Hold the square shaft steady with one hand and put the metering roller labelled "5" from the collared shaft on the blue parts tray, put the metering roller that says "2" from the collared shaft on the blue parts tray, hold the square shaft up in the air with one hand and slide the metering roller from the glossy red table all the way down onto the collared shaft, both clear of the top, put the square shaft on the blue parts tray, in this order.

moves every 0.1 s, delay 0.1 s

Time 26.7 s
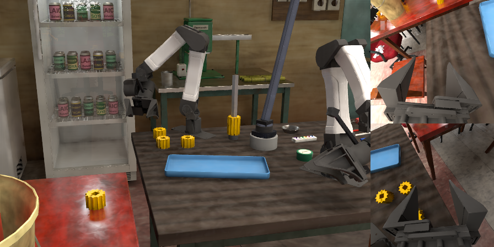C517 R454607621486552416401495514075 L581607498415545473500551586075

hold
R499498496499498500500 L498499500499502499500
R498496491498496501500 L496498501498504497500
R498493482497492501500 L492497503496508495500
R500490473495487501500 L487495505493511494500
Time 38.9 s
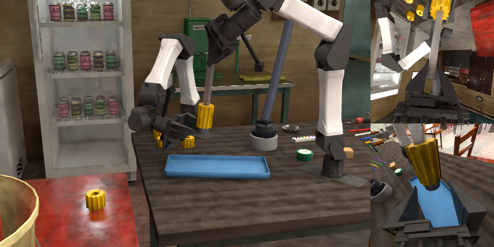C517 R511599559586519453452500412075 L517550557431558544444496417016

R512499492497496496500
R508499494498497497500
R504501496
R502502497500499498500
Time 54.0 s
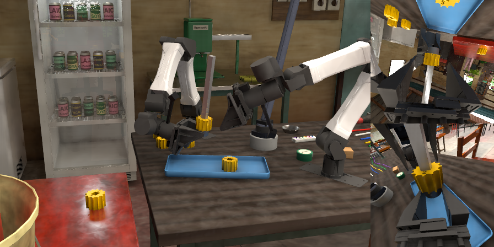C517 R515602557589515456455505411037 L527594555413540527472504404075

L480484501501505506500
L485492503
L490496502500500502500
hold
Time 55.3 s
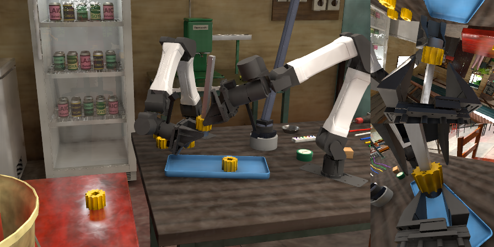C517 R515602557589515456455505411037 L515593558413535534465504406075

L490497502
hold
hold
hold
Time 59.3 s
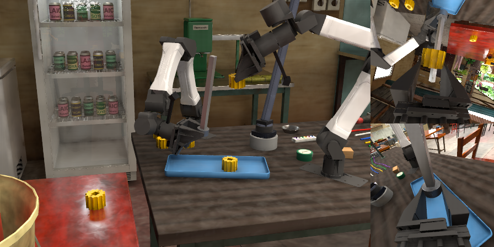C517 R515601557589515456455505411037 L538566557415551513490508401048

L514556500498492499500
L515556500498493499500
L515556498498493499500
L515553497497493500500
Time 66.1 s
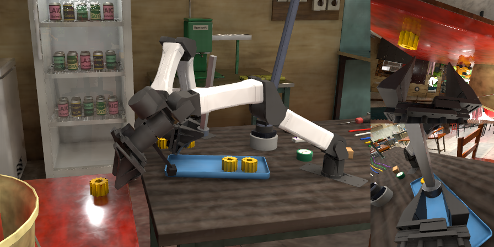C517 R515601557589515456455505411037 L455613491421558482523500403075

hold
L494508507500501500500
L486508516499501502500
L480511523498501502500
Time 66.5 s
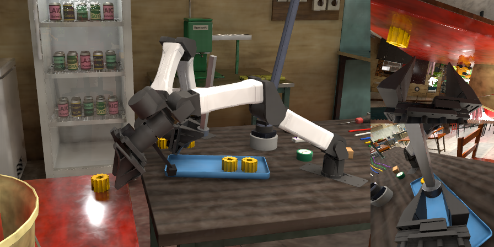C517 R515601557589515456455505411037 L455613493420558482522500402075

L477516530498502501500
L473519530498502502500
L474519524498502503500
L481524515499501502500
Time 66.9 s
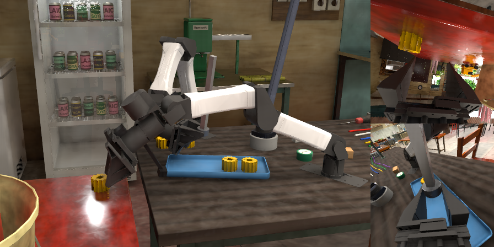C517 R515601557589515456455505411037 L446617502418554482520498402075

L490527507
L496515503500500501500
L497501502500500502500
L500500503
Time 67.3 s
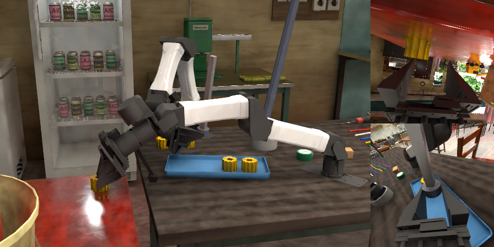C517 R515601557589515456455505411037 L440619504414549482519497402075

hold
L500499503500500500470
hold
hold
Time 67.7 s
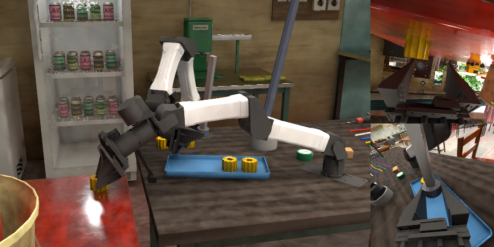C517 R515601557589515456455505411037 L440619505414549483518497402064

L502499501
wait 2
L503492502
L504486502
L505480502
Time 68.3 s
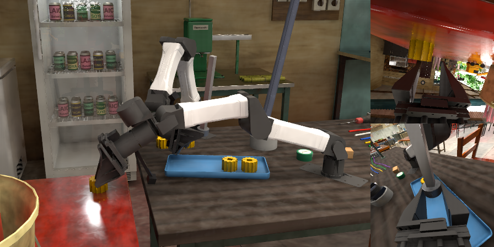C517 R515601557589515456455505411037 L440619505414548483518497402045

L505475504500499500530
L502477509501498501500
L501483514501498501500
L501486520501498500500
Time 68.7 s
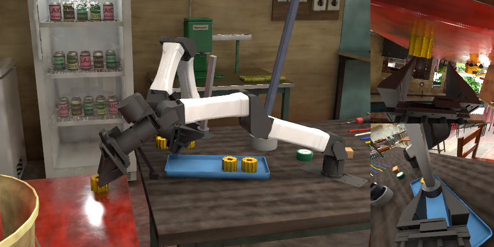C517 R515601557589515456455505411037 L442618506416551482520498402075

L502488523502498500500
L502490518
L502491511501499500500
hold
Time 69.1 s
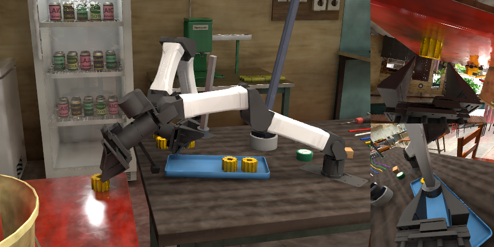C517 R515601557589515456455505411037 L443618514417553482521500402075

hold
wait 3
L498505501500499500500
L498518501500499499500
L496522501
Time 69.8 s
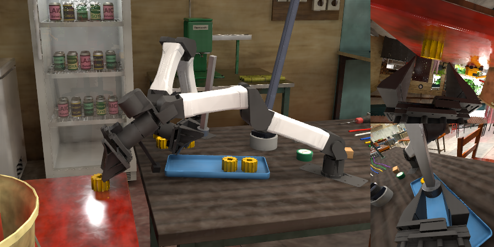C517 R515601557589515456455505411037 L443618514418554482521500402075

L494522501499500499500
L494522502499500499500
L495520502499500499500
L497514502499500499500
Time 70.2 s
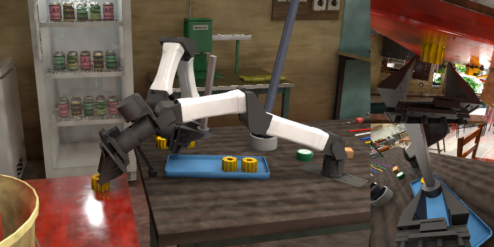C517 R515601557589515456455505411037 L440622514417552482521499402075

L496508501
L496504501499500501500
hold
hold
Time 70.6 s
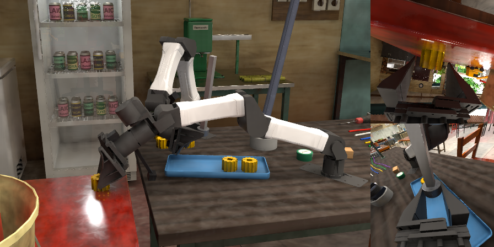C517 R515601557589515456455505411037 L439623514416552482521499402075

hold
L500505502499500499470
hold
hold
hold
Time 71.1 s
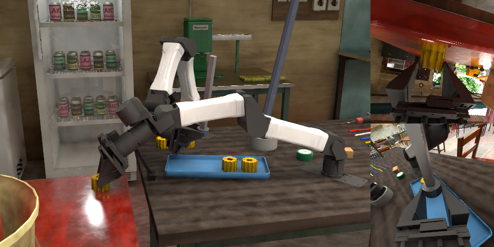C517 R515601557589515456455505411037 L439623514416552482521499402049

hold
L500504502499500499496
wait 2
L502484502499500502500
L505466502498500504500
L513454504499499503500
L517443504500498503500
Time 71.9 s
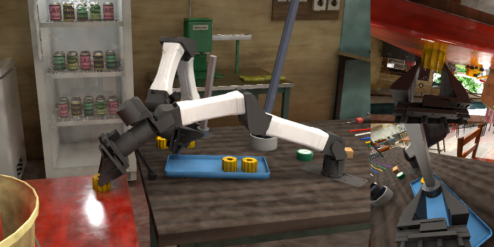C517 R515601557589515456455505411037 L441622514417552482521499402048

L520433502500497504500
L522426500500496506500
L525427499500495506500
L529433497500493505500
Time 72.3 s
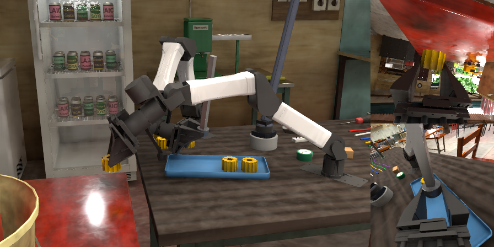C517 R515601557589515456455505411037 L449605514417552480524500403048

L532440495501492503500
L536445496501492502500
L539447497501493502500
L541447497501493503500
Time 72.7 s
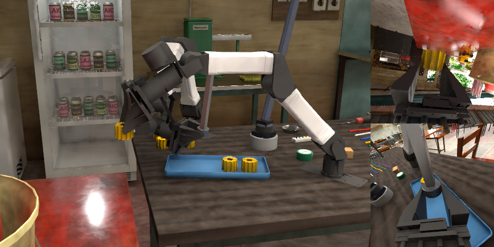C517 R515601557589515456455505411037 L459584513417549474531502405048

L543445498501493504500
L545446499501492504500
L548448500501492504500
L550451500501492504500
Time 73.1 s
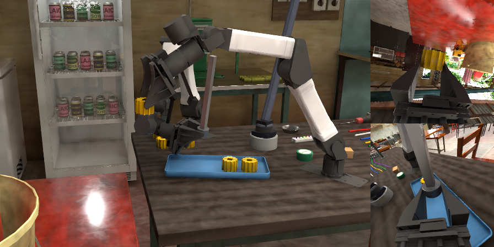C517 R515601557589515456455505411037 L474567514419548468538504408048

L551456501501493503500
L551460502501493503500
L552464503501492503500
L554467504501493503500
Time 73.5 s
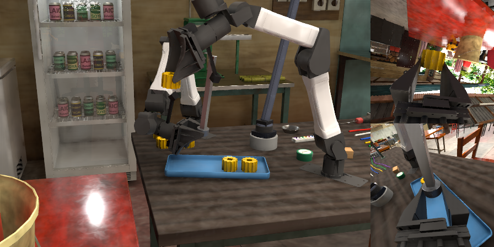C517 R515601557589515456455505411037 L492551515420546463545506411048

L551470512501495503500
L546474524501499503500
L539478534501503503500
L533482543501507503500
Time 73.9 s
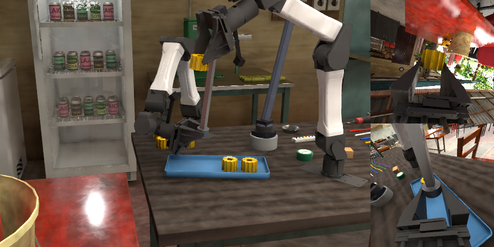C517 R515601557589515456455505411037 L510540520420545459549509414048

L529485548501510502500
L530488550501511502500
L531490548501511502500
L530490544501511502500
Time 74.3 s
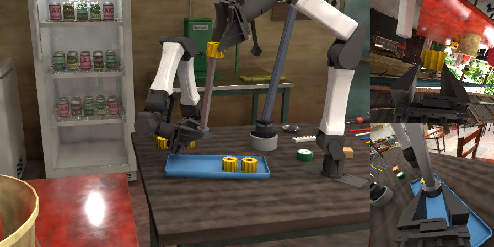C517 R515601557589515456455505411037 L521535538415543471537511408048

L520490533501510503500
L507491524502508504500
L493494510501505504500
L483495500500502504500
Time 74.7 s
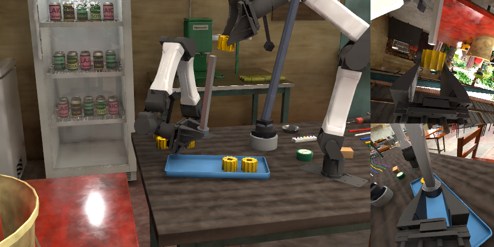C517 R515601557589515456455505411037 L528532552410542485523513403048

L480497498
L481500497
hold
L492494499
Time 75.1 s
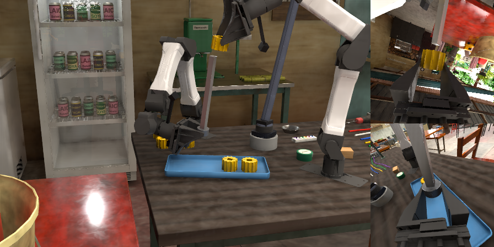C517 R515601557589515456455505411037 L523533552410541485522513403048

hold
hold
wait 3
L497495501499500504500
L498498502498500505500
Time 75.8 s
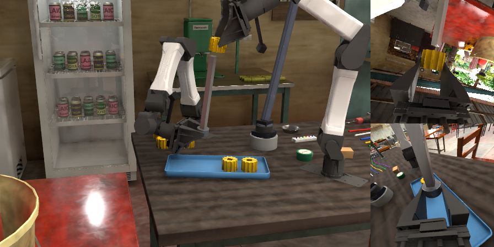C517 R515601558589515456455505411037 L522533552410541485522513403048

L499501501498499506500
L501501501499499506500
L501500500
L500499500
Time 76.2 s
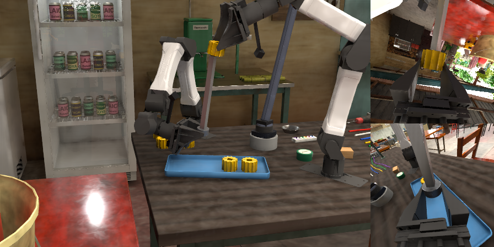C517 R515601558589515456455505411037 L521536552409538483523512403048

L499498500
L499497499
L499498498
L498499499
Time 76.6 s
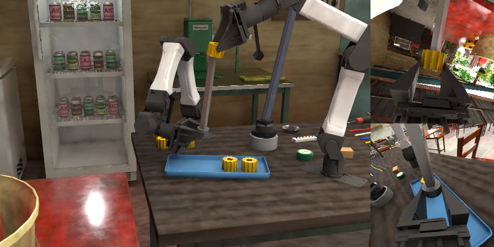C517 R515601558589515456455505411037 L521537552408536483523513403048

L498500499
L498501498
L498503498
L498504498
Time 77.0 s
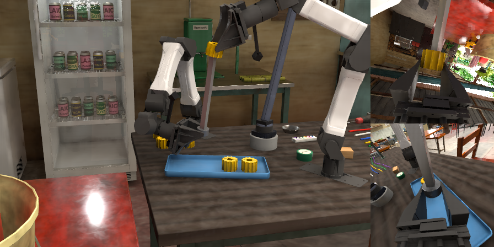C517 R515601557589515456455505411037 L520537552408535483523513403048

L499505499501500499500
L500507500
L501510501501500498500
L502513501501500496500
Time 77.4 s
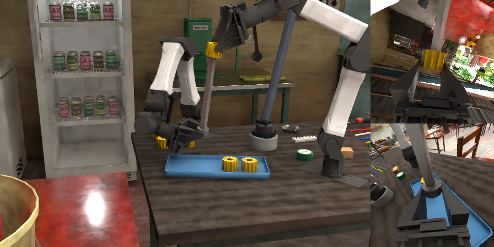C517 R515601557589515456455505411037 L520537551408534483523513404048

L502514501
L502514502
hold
hold
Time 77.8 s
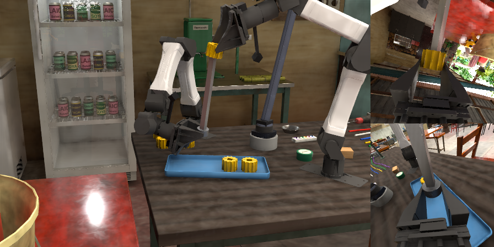C517 R515602557588515456455505411037 L520537551408534483523513404048

L501503500501500498500
L501494499501500499500
L503489499
L504487498502500500500
L505488498
L503490499
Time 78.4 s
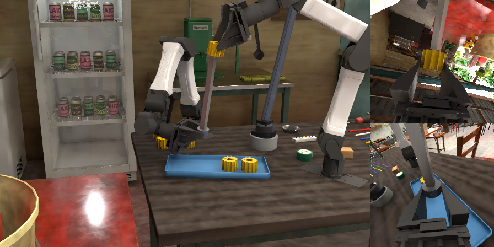C517 R515602557588515456455505411037 L521536551408536483523513404048

L501493500501500501500
L499495500
hold
hold
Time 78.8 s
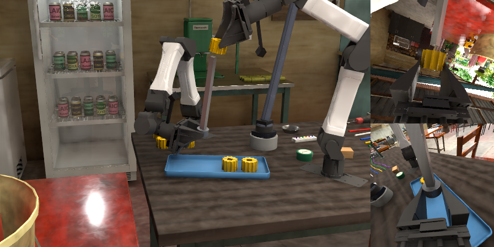C517 R515602557588515456455505411037 L522534550408536483524513404048

hold
L499498503501501502500
L498500505500502503500
L498503504
L499504503
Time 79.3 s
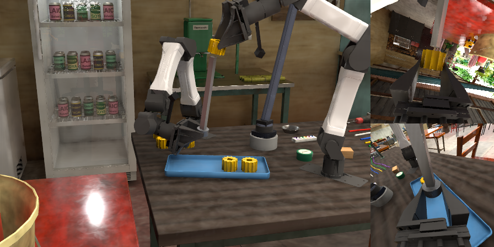C517 R515602557588515456455505411037 L521535551408536483523513404048

L499501503500501503500
L499498502
L499498502
L499499501
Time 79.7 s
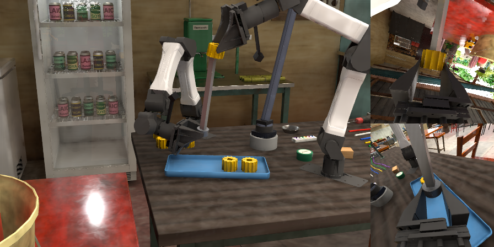C517 R515602557588515456455505411037 L521537551408535483523513403048

L498500500
L497501500
L498502500500501500500
L498503499
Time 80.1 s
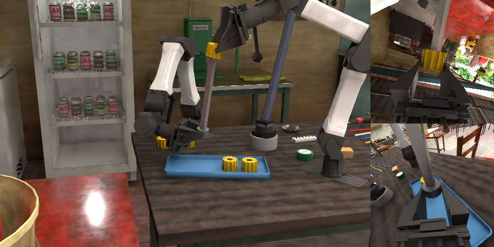C517 R515602557588515456455505411037 L520537551407534483522514404048

L498504499
L499506500501500499500
L500509501501500498500
L501511501501500497500
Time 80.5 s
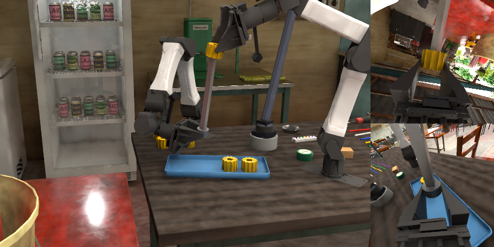C517 R515602557588516456455505411037 L520538551407534483523514404048

L501513501
L501513501501501496500
L501513501
hold
hold
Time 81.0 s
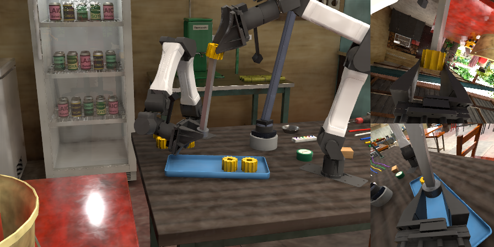C517 R515602557588516456455505411037 L520538550407533483523514404048

L501503500501500498500
L502494499501500499500
L504489499
L504487499
L504488499501500501500
L503490499500500501500
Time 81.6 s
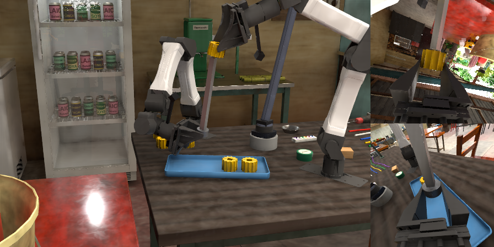C517 R515602557588516456455505411037 L521536550408535483523514404048

hold
hold
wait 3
L498499500500501501500
L498502501500502502500
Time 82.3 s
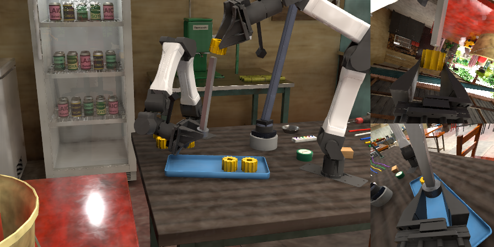C517 R515602557588516456455505411037 L522534550408535483523514404048

L497505502
L498507502499501502500
L499502502
L500498500499499503500
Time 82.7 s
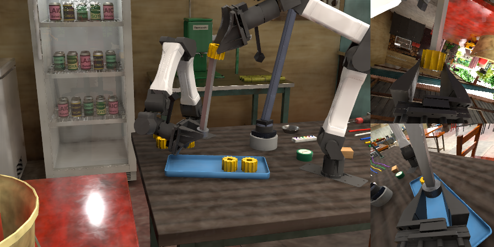C517 R515602557588516456454505411037 L521538551408535484522513403048

L499499499
L499500498500501502500
L498502499500501501500
L497503501
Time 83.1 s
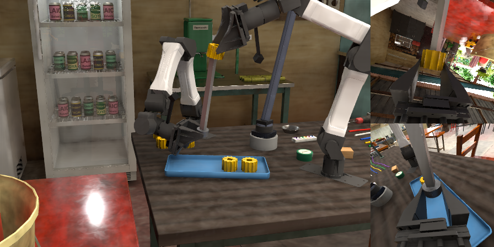C517 R515602557588516456454505411037 L520538550407534484521514403048

L496505501499500499500
L496507500
L496508499500500499500
L498509499501500498500
